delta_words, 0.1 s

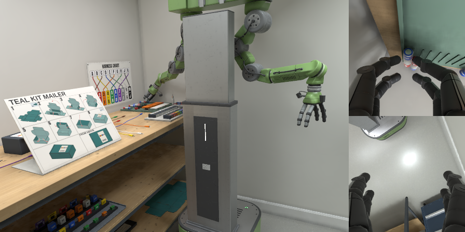R 665 333 1207, 0 100 0, 87 0 50, 126, tips 18 -74 147, 18 74 147, -18 74 147, -18 -74 147. L -255 324 2201, -57 71 41, -45 14 -88, 21, tips 18 19 147, 18 -19 147, -18 -19 146, -18 19 147. Base. Camera 370, -1 22 98, 100 5 0

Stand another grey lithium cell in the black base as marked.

R right 0 L down 8 tipaway 0 open 1t500500500i500501500m500500500r500499500 B500500500
